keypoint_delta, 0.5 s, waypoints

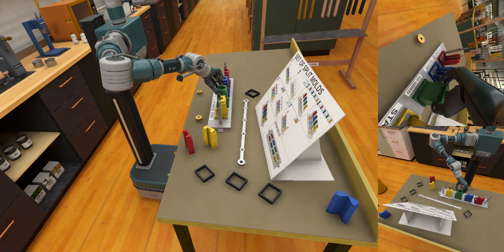R 67 539 913, 46 87 -17, 20 8 98, 49, tips 15 15 124, 24 79 125, 6 79 125, -10 42 56, -22 42 51. Base. Camera 1481, -9 62 78, 99 14 0

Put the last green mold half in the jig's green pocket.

R500500500498499490502501509t500494500i500506500m500506500r500500501l500500500 B500500500
